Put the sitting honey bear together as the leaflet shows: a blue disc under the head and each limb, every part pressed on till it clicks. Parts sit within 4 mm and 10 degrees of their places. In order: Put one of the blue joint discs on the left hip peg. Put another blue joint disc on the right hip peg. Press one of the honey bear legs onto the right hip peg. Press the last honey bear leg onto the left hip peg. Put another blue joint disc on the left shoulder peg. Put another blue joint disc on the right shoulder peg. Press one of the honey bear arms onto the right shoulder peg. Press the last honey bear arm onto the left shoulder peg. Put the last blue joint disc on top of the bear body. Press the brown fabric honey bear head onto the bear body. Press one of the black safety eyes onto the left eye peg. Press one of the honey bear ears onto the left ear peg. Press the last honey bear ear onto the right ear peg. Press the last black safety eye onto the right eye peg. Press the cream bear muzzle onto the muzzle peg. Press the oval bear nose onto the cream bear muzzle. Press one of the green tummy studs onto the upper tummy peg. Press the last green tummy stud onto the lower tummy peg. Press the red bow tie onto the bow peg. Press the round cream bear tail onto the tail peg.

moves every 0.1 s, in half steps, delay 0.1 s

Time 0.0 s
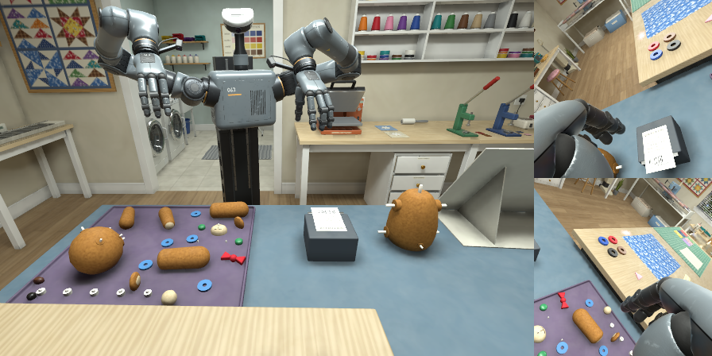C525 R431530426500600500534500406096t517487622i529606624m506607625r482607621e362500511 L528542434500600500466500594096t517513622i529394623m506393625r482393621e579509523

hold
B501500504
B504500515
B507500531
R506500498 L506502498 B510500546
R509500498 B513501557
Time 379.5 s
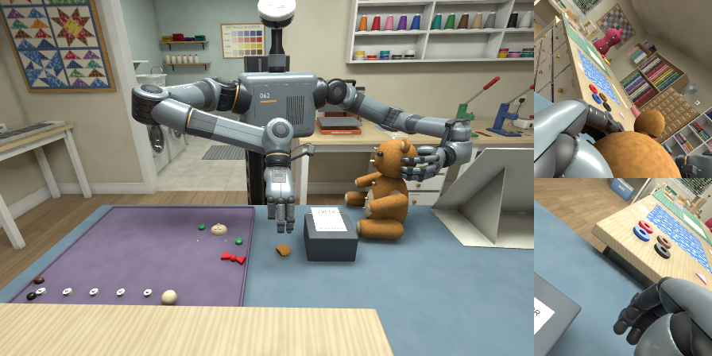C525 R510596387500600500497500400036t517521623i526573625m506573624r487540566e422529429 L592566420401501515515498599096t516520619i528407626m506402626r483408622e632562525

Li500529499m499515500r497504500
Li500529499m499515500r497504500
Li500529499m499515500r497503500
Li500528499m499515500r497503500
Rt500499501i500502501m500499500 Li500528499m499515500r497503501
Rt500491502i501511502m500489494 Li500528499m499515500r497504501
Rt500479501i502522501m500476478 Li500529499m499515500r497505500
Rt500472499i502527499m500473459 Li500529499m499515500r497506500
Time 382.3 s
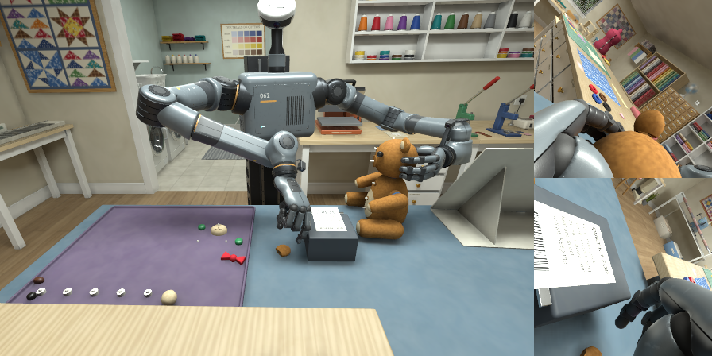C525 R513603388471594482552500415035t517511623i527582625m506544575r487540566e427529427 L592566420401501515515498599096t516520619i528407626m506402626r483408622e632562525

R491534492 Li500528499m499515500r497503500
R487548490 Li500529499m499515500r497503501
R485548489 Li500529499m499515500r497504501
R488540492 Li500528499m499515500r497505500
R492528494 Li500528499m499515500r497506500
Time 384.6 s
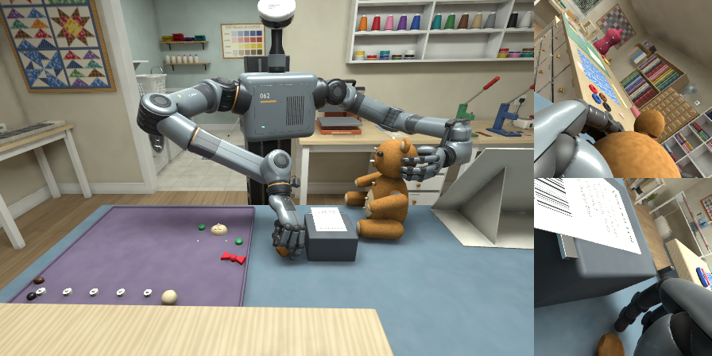C525 R509615385472594481552499415027t517516623i526576625m506544575r487540566e426535428 L592566420401501515515498599096t516520619i528407626m506402626r483408622e632562525

Rt500503500i500495500 Li500529499m499515500r497503500
Rt500504500i500495500 Li500529499m499515500r497503501
Ri500499500 Li500528499m499515500r497503501
Ri500496499 Li500528499m499515500r497505500
Rt501509499i499490498m500500497r500500497 Li500528499m499515500r497506500
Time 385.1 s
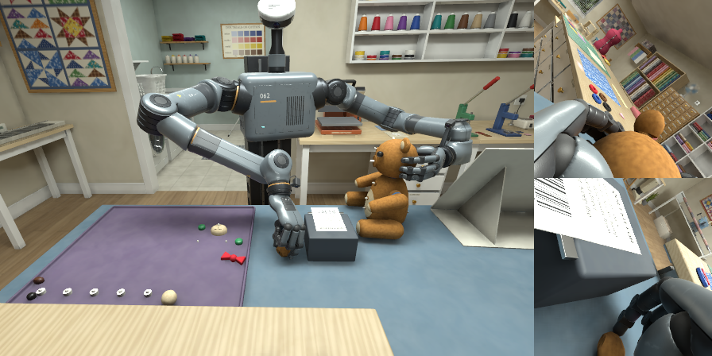C525 R509615385472594481552499415023t517519623i526571625m506544575r487540566e426535428 L592566420401501515515498599096t516520619i528407626m506402626r483408622e632562525

Rt501515497i499484496 Li500529499m499515500r497506500
Rm500500497r500500497 Li500529499m499515500r497504500
Rt502517497i499485496m500500497r500500497 Li500529499m499515500r497504500
Rt503514498i499488497m500500497r500500497 Li500529499m499515500r497504500
Rt502508499i499492498m500500497r500500497 Li500529499m499515500r497504500
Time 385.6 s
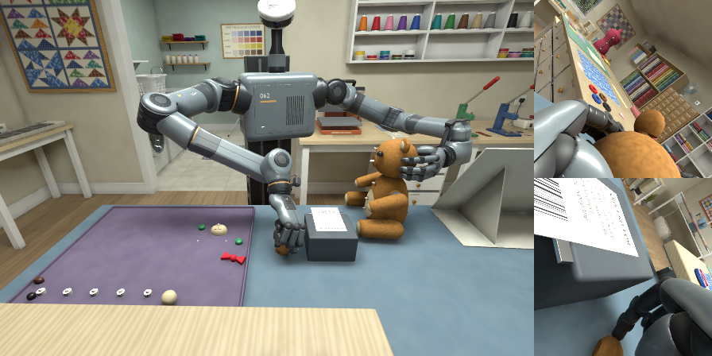C525 R509614385472594481552498415013t515525623i525565624m506544571r487541562e426534428 L592566420401501515515498599096t516520619i528407626m506402626r483408622e632562525

Rt502508499i499491498m500500497r500500497 Li500529499m499515500r497504500
Li500529499m499515500r497504500
Rm500500497r500501498 Li500529499m499515500r497503500
Li500529499m499515500r497503501
Li500529499m499515500r497503501
Li500529499m499515500r497505501
Li500529499m499515500r497506500
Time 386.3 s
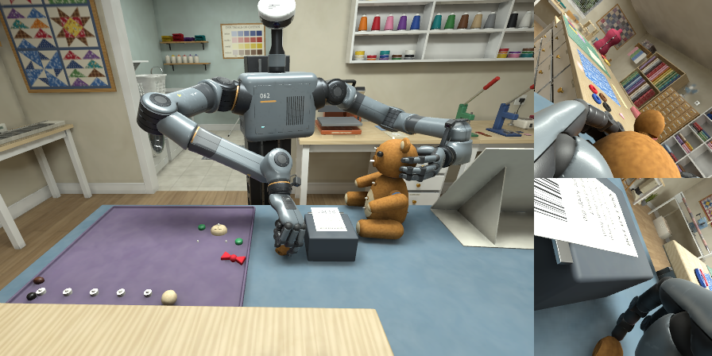C525 R509614385472594481552499415013t515525623i525565624m506544565r487541558e426534428 L592566420401501515515498599096t516520619i528407626m506402626r483408622e632562525

Li500529499m499515500r497505500
Li500529499m499515500r497505500
R498508501e495518504 Li500529499m499515500r497506500
Re491546511 Li500529499m499515500r497506500
Re484566519 Li500529499m499515500r497506500
Re487570522 Li500529499m499515499r497505500
Re489570525 Li500529499m499515499r497504500
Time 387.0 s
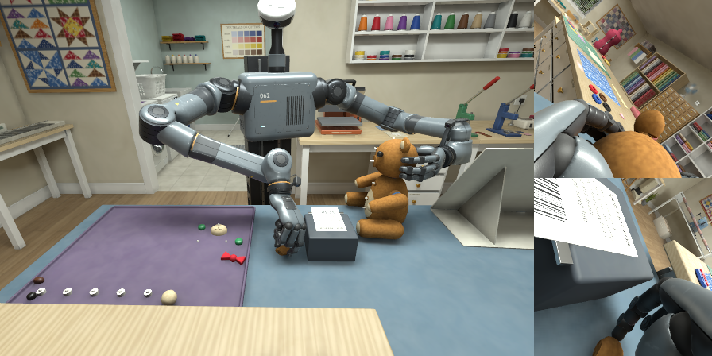C525 R510614385472594481552499415013t514525623i525565624m506544565r487541558e424542430 L592566420401501515515498599096t516520619i528407626m506402626r483408622e632562525

Re492572528 Li500529499m499515500r497504500
Re497574531 Li500529499m499515500r497504500
Re500576534 Li500529499m499515500r497504500
Re505576537 Li500529499m499515500r497504500
R498508501e511576541 Li500529499m499515500r497504500
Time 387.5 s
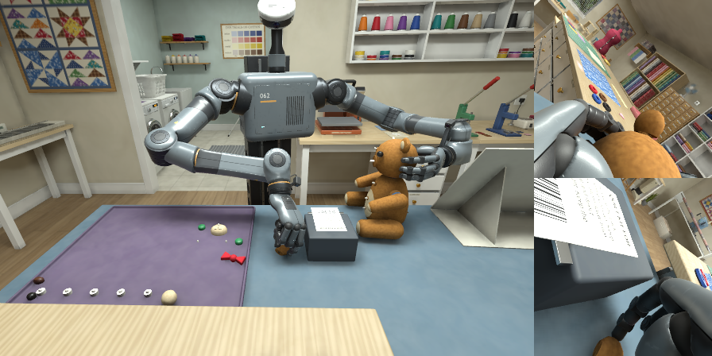C525 R510614385472594481552499415013t514525623i525565624m506544565r487541558e422561437 L592566420401501515515498599096t516520619i528407626m506402626r483408622e632562525

Re516574544 Li500529499m499515500r497504500
Re522574547 Li500529499m499515500r497503501
R496502501500502500500e522564544 Li500529499m499515500r497503501
R487480503502504496500t503512498i499488497r500501500e506534529 Li500529499m499515500r497505500
R477460504502508490500t503509498i499489497 Li500529499m499515500r497506500
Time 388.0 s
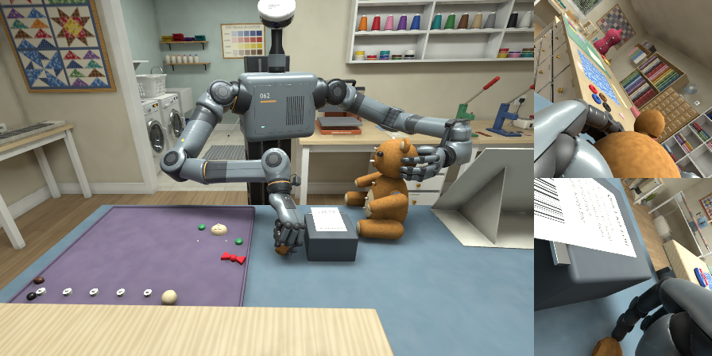C525 R509613386473595482552499414010t515527623i525563624m506544565r487542558e427580448 L592566420401501515515498599096t516520619i528407626m506402626r483408622e632562525

R463454500502512480500t502503500i500497500 Li500529499m499515500r497506500
R451462497505516472500t501501500i500500501m500500501r500500501 Li500528499m499515500r497504500
R448472497504516471500t500495502i501507503m500500510r500498509 Li500529499m499515500r497504500
R469486497501510483500t499499502i500502502 Li500529499m499515500r497504500
R490496501500504494500t499500502i500500502m500500507 Li500529499m499515500r497504500
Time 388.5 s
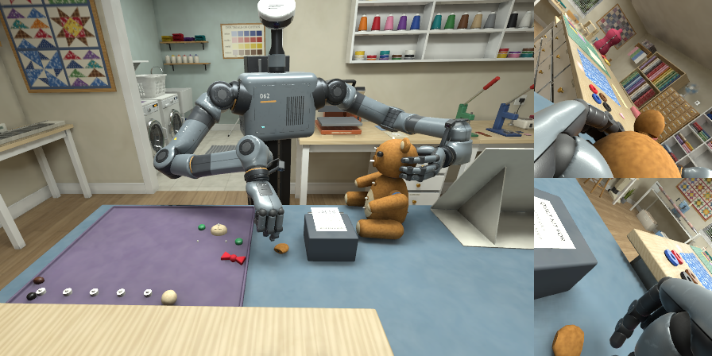C525 R500604386490599487541492409000t518533622i524556623m506544568r487541560e418581457 L592566420401501515515498599096t516520619i528407626m506402626r483408622e632562525

Rt500504501 Li500528499m499515500r497504500
Rt500506500i499495500 Li500528499m499515500r497504500
Rt500506500i499494500 Li500529499m499515500r497503500
Rt500506500i500494500 Li500529499m499515500r497503500
Rt500496500i501505500 Li500529499m499515500r497503501
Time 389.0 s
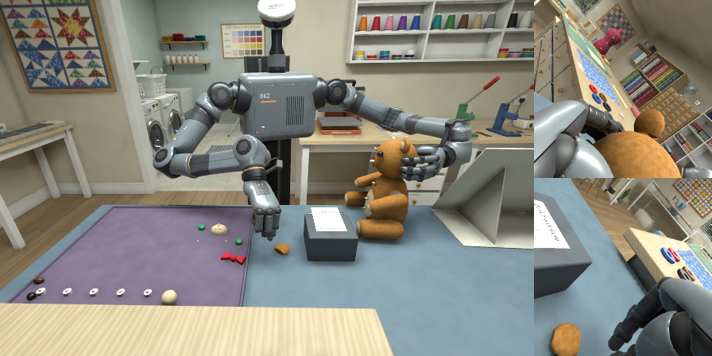C525 R498603386492599487539491408000t517538624i524554626m506544575r487540567e417581458 L592566420401501515515498599096t516520619i528407626m506402626r483408621e632562525

Rt500489499i501513499 Li500528499m499515500r497503501
Rt500483500i502518500 Li500528499m499515500r497505501
Rt500481500i502519500 Li500528499m499515499r497506500
Rt500481500i502518500 Li500529499m499515499r497505500
Li500529499m499515500r497505500
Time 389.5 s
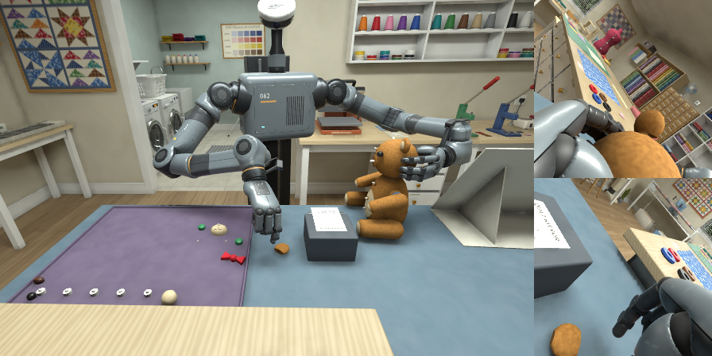C525 R498603386492599487539491408021t517520624i526573625m506544575r487540567e417581458 L592566420401501515515498599096t516520619i528407626m506402626r483408622e632562525

Li500529499m499515500r497506500
Li500529499m499515500r497506500
Ri500501500 Li500529499m499515500r497505500
Li500529499m499515500r497504500
Li500529499m499515500r497504500
Li500528499m499515500r497504500
Li500528499m499515500r497504500
Li500529499m499515500r497504500
R500490500 Li500529499m499515500r497504500
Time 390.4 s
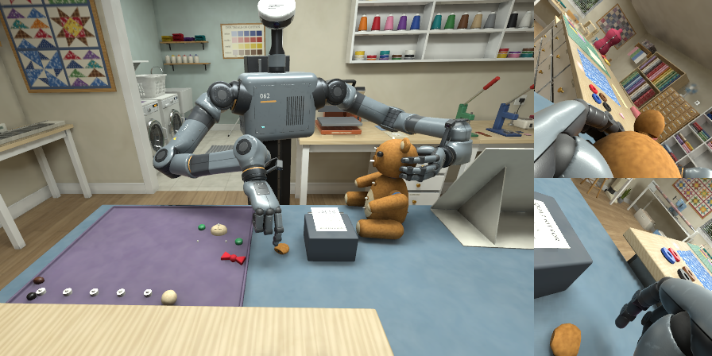C525 R498603386492599487539491408036t517510624i527582625m506544575r487540567e417581458 L592566420401501515515498599096t516520619i528407626m506402626r483408622e632562525

R501470504 Li500529499m499515500r497504500
R504454507 Li500528499m499515500r497503500
R504450507 Li500528499m499515500r497503500
R504458505 Li500529499m499515500r497503501
R501480502 Li500529499m499515500r497503501
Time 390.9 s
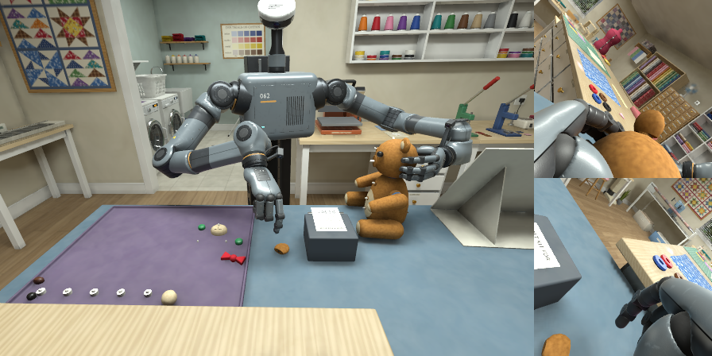C525 R499594387492599487539491408036t517510624i527582625m506544575r487540567e418579455 L592566420401501515515498599096t516520619i528407626m506402626r483408621e632562525

R500494500 Li500529499m499515500r497505500
Li500528499m499515500r497506500
Li500528499m499515500r497506500
R503498500502504499500t500505500i500496500 Li500529499m499515500r497504500
R508490501505514496500t500510500i499495500 Li500529499m499515500r497504500
R520494502506526492500 Li500529499m499515500r497504500
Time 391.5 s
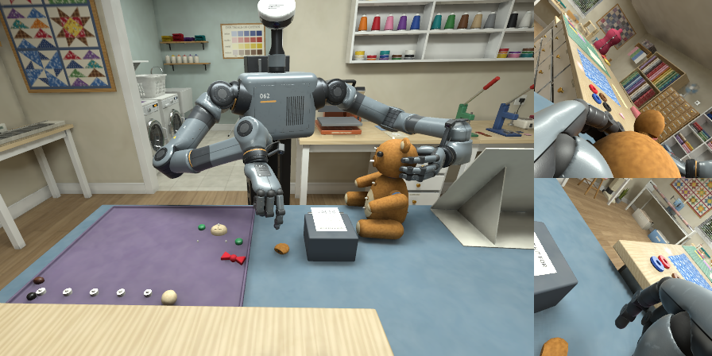C525 R500592387492599488537492407033t517512624i527580625m506544575r487540567e419579454 L592566420401501515515498599096t516520619i528407626m506402626r483408622e632562525

R533514501509542489500t500503500i499495500 Li500529499m499515500r497504500
R538530502514550488500t500502500i499495500 Li500528499m499515500r497504500
R533528501511542491500t500499500i500498500 Li500529499m499515500r497504500
R520520502506528495500t501506499i500494499m500500499r500500499 Li500529499m499515500r497503500
R508510501503512497500t500502500i500498500m500501500r500499500 Li500529499m499515500r497503500
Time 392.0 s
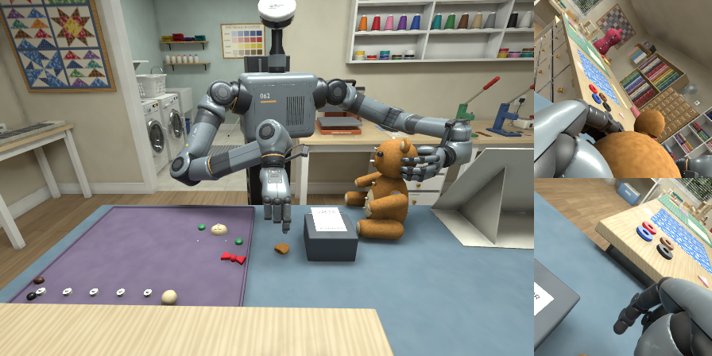C525 R508596388499600499500499400023t517519624i526574625m506544575r487540567e433585450 L592566420401501515515498599096t516520619i528407626m506402626r483408621e632562525

Rt500505499i499494499m500500499r500500499 Li500528499m499515500r497503501
R500500500500500500500t499499500i500501500m500500501r500500501 Li500529499m499515500r497503501
Rt500499500 Li500529499m499515500r497505501
R500496500498496501500t500494501i501507501 Li500529499m499515500r497506500
R501490502498484504500t500489501i501511501 Li500529499m499515500r497505500
R503488503496470508500t500490500e477482491 Li500529499m499515499r497505500
